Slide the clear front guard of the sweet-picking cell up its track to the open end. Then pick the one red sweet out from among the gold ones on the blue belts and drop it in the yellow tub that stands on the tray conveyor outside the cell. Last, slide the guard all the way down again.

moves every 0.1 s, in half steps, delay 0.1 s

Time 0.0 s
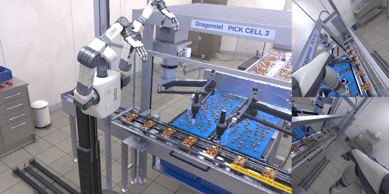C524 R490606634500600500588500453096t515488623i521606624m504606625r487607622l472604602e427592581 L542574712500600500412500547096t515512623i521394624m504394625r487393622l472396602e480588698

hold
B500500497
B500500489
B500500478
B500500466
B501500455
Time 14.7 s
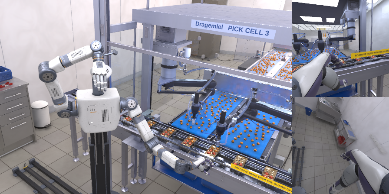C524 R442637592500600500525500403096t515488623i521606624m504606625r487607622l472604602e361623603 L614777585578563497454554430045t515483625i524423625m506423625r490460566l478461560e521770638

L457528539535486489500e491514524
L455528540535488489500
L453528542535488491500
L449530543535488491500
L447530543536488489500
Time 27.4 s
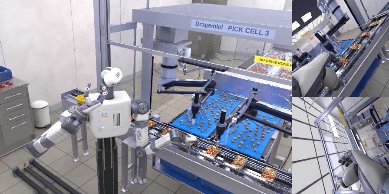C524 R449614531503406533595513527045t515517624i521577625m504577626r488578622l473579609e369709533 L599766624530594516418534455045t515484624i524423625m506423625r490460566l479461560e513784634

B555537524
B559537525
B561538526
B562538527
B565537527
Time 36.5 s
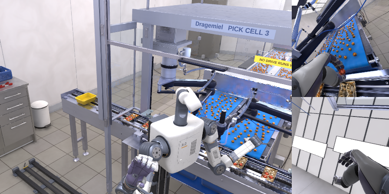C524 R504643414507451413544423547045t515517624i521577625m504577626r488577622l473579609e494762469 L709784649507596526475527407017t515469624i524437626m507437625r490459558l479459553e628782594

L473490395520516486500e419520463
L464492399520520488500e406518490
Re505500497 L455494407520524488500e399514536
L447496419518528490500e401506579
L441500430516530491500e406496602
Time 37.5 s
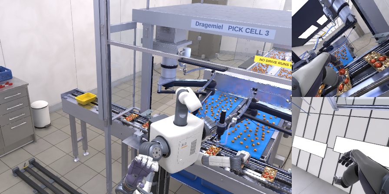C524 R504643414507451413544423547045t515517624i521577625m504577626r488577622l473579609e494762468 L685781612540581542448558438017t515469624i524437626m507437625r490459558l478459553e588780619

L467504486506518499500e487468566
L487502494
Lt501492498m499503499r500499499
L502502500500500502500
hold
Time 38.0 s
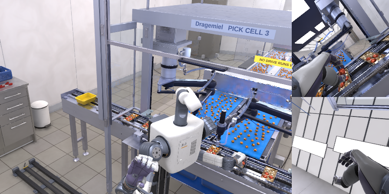C524 R504643414507451413544423547045t515517624i521577625m504577626r488577622l473579609e494762468 L680782609546579541442561446017t515469624i524437626m506437625r490458557l478459552e584774633

hold
hold
B499499500
B492497504
B479494512
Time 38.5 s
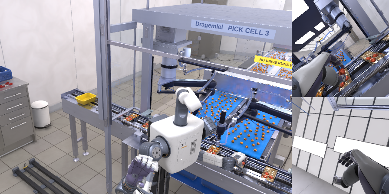C524 R504643414507451413544423547045t515517624i521577625m504577626r488577622l473579609e494762469 L679782609545579541442561446017t515469624i524437626m506437625r490458557l478459552e583774633

R493498505500500500500 B464491520
B452488526
B444486529
B443486530
B447489528
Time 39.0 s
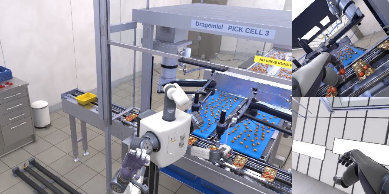C524 R498643426514451414540423550045t515517624i521577625m504577626r488577622l473579609e486762477 L657782634541579544447561441017t515469624i524437626m506437625r490458557l478459552e563774647

L503500495 B456493524
R509502496 B469495517
B485497508
B497500504
Li499505498 B502501506
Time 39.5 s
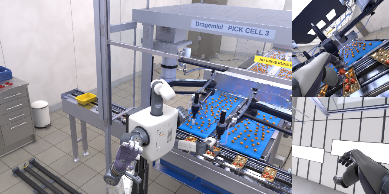C524 R494643436519451415537423553045t515517624i521577625m504577626r488577622l473579609e477762486 L639782653539579547451561438017t515469624i524437626m506437625r490458557l478459552e542774662

B501500513
B499499520
B498500528
B498500533
B497500539
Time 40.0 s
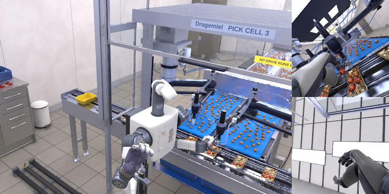C524 R508643434526451417532423556045t515517624i521577625m504577626r488577622l473579609e487762484 L635782663535579550456561434017t515469624i524437625m506437625r490458557l478459552e536774664

B497500545
B497500551
B497500556
B497500561
B496500565
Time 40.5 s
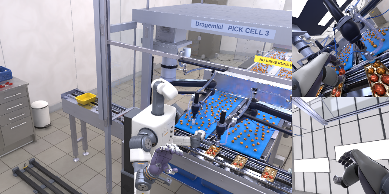C524 R538643436542451424521423561045t515517624i521577625m504577626r488577622l473579609e508762481 L619782686524579556469561427017t515469624i524437625m506437625r490458557l478459552e522774668

B496501570
B496501574
B496501578
B495501580
B495502582
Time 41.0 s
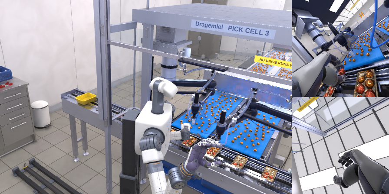C524 R576643449559451436506423564045t515517624i521577625m504577626r488577622l473579609e532762484 L593782710510579560488561422017t515469624i524437625m506437625r490458557l478459552e505774670

L500500500502500500500 B495503584
L500500500 B495502586
B495502588
B496504588
B496504587
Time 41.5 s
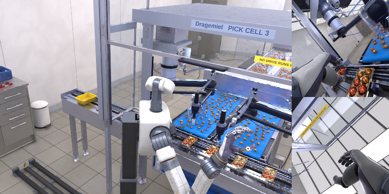C524 R617643478576451457486423563045t515517624i521577625m504577626r488577622l473579609e564762498 L552782732491579561513561422017t515469624i524437625m506437625r490458557l478459552e481774666

B495503586
B496504586
B497505585
B497504583
B497504579
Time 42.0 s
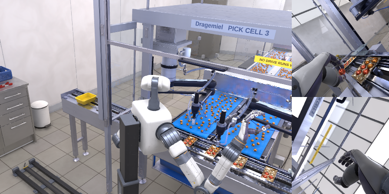C524 R648643520585451483467423555045t515517624i521577625m504577626r488577622l473579609e591762522 L507782741473579555536561430017t515469624i524437625m506437625r490458557l478459552e460774656

B498504576
B498504574
B498503571
B499503565
B500503560
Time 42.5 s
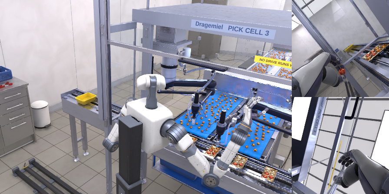C524 R663643563587451507453423544045t515517624i521577625m504577626r488577622l473579609e608762550 L468782737459579545554561442017t515469624i524437625m506437625r490458557l478459552e445774642

B499503554
B499503551
B500502545
B500502538
B500501532
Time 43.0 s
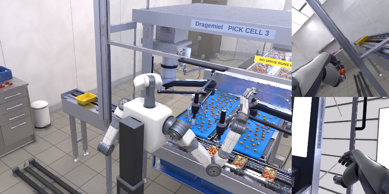C524 R667643594584451523446423534045t515517624i521577625m504577626r488577622l473579609e616762573 L442782729451579537564561454017t515469624i524437625m506437625r490458557l478459552e438774631

B500501526
B500501519
B500501513
hold
B500503505
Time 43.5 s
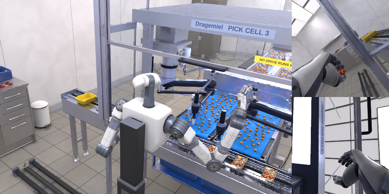C524 R667643607582451530443423530045t515517624i521577625m504577626r488577622l473579609e618762583 L432782724448579533567561459017t515469624i524437625m506437625r490458557l478459552e435774625

B500512512
B500523524
B500535536
B501545546
B503553554
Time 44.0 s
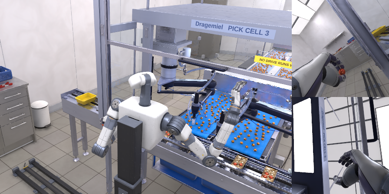C524 R659644626579451536441423525045t515517624i521577625m504577626r488577622l473579609e612762595 L415781724445579529570562464017t515469624i524437625m506437625r490458557l478459552e427774626

B506559561
B509564566
B512566569
Lt500492498i499504499m501503499 B516568570
B519565568
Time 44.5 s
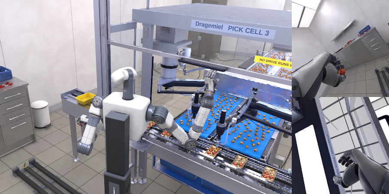C524 R619643690567451555436423509045t515517624i521577625m504577626r488577622l473579609e581762651 L359782722440579514577561483017t515469624i524437625m506437625r490458557l478459552e394774630

B521560565
B522553560
B521545553
B519537544
B515527532
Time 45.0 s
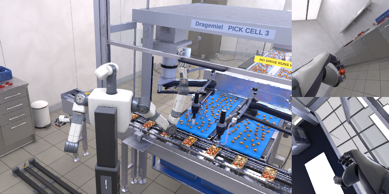C524 R583643736555451567436423497045t515517624i521577625m504577626r488577622l473579609e556762686 L322782717439579502579561499017t515469624i524437625m507437625r490458557l478459552e376774632

B510518522
B505508510
B503503498
B503505486
B506510475
